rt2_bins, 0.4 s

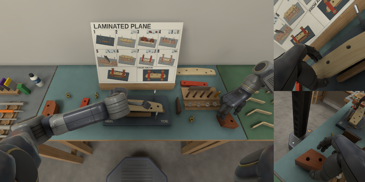R 355 -445 59, -33 -9 -94, -28 96 0, 61, tips 15 9 124, 24 85 126, 7 85 125, -10 40 66, -22 39 60. L 405 74 83, 1 14 -99, -100 0 -1, 52, tips 15 -12 124, 23 -79 126, 6 -78 125, -10 -42 56, -22 -41 51. Base. Head 0 57. Camera 103 -2 667, 54 0 -84, 0 -100 0

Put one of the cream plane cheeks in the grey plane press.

0 129 127 111 128 128 128 91 128 128 128 128 128 128 128 128 128 128 128 128 128 128 128 127 128 118 128 128 128 158 128 128 128 128 128 128 128 128 128 128 128 128 128 128 128 128 128 128 128 128
